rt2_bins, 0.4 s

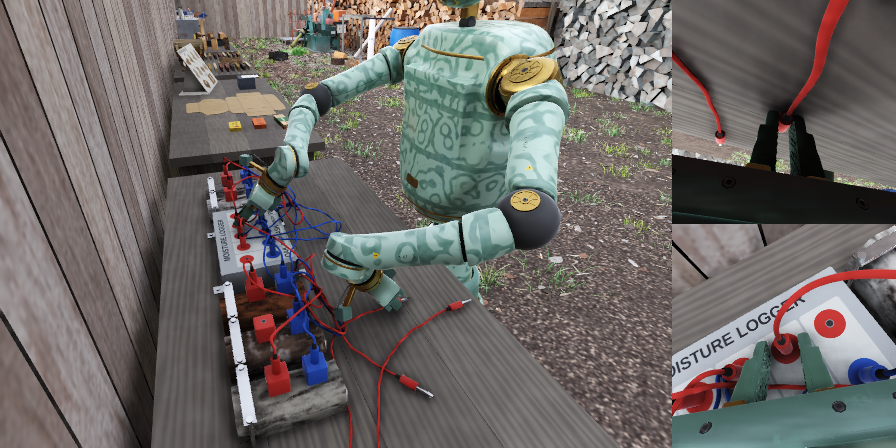R 615 -41 80, 63 -23 -74, -33 -94 1, 28. L 351 304 18, -57 -15 -81, 27 -96 -1, 12. Base. Camera 671 848 578, -29 -81 -51, -94 33 0

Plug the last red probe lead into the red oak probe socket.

0 98 137 165 129 129 128 189 95 111 142 128 128 128 254 128 128 128
